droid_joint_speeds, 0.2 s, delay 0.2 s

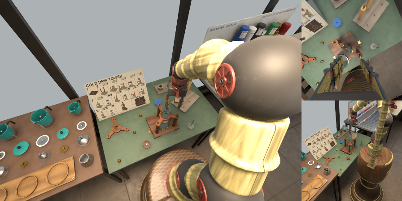R joints 20 -11 32 116 0 44 9, 399 -131 277, 0 0 -100, -49 -87 0, 54. Torso joints 241. Base. Head -23 55. Camera 40 164 962, 53 -22 -82, -39 -92 0

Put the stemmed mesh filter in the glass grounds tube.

[0.52, 0.15, 0.10, -0.06, 0.00, -0.19, -0.52, 0.83, 0.000, 0.000, 0.000, 0.00, 0.00, 0.00]
